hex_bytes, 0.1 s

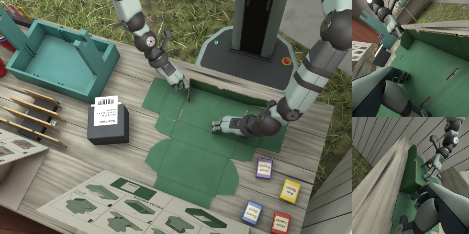R -107 1084 549, 1 100 0, 71 0 -71, 26, tips 13 13 91, 13 65 91, 5 37 63, -8 34 56. L 64 1098 379, -3 100 0, 94 3 -34, 81, tips 13 7 102, 18 -89 104, 3 -89 105, -11 -90 102. Base. Camera 1111, -10 93 36, 99 10 0

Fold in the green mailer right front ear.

85185D81A80280276AAAE800800800800800800800800800800800800800800800800800800000800800800800800800800800800800800800800800800
